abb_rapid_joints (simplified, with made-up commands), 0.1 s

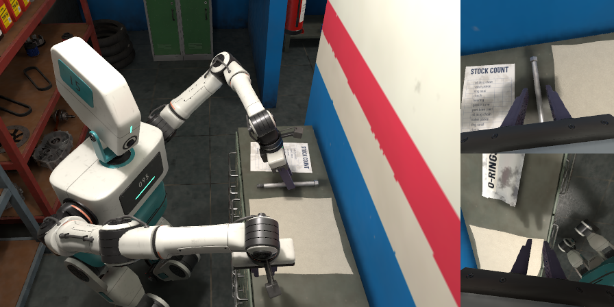R joints 125 7 -127 33 -31 100 -94, 579 -109 85, -2 26 -96, -89 -45 -10, 26. L joints 140 36 -124 97 -74 82 78, 528 247 35, 34 19 -92, 47 -88 0, 42. Torso joints 228. Base. Camera 694 -540 914, -31 65 -70, 90 43 0
T_ROB_R: MoveAbsJ [125.2,7.0,-126.6,33.3,-31.0,99.5,-94.0], v10, fine, tool0;
T_ROB_R: g_MoveTo 26.4;
T_ROB_L: MoveAbsJ [140.4,35.9,-123.6,96.6,-74.0,82.1,78.0], v10, fine, tool0;
T_ROB_L: g_MoveTo 42.1;
Set_torso [228.3];
Set_base [0.0,0.0,0.0];

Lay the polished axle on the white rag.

T_ROB_R: MoveAbsJ [125.2,7.0,-126.6,33.4,-31.0,99.5,-94.0], v10, fine, tool0;
T_ROB_L: MoveAbsJ [139.5,36.4,-124.0,98.0,-74.8,81.0,79.1], v100, fine, tool0;
